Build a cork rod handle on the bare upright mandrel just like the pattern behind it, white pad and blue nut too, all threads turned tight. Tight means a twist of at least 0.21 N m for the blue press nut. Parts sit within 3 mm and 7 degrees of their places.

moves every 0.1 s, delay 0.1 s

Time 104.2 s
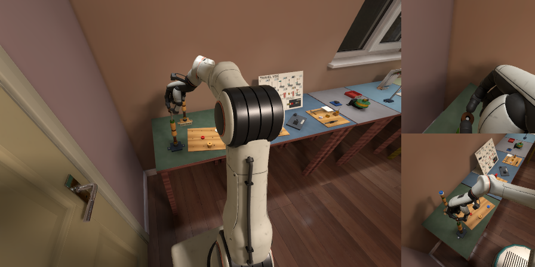C542 R459613418468592479446500584007t525545655i525585657m509562594r486560584l470558576e520540306

R500510499
R500519499
R501524499
R501524499
R501519499t501504498
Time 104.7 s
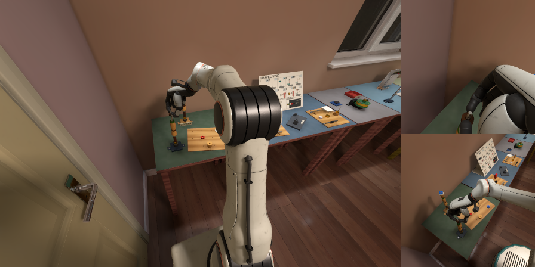C542 R459621418468592479446501584007t525545655i525585657m509562594r486560584l470558576e520540307

R501513499
R501508499
R500503499
R500500499
hold
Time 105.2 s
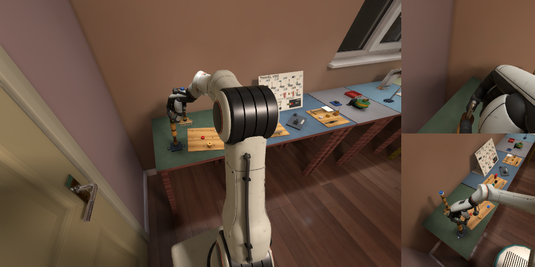C542 R459628418468592479446500584007t525545655i525585657m509562594r486560584l470558576e520541309

hold
R500500499t500502499i500498499
R500501500t500501500i500499500
R501501500t500499500i500501500
R503500500t500498500i500502500
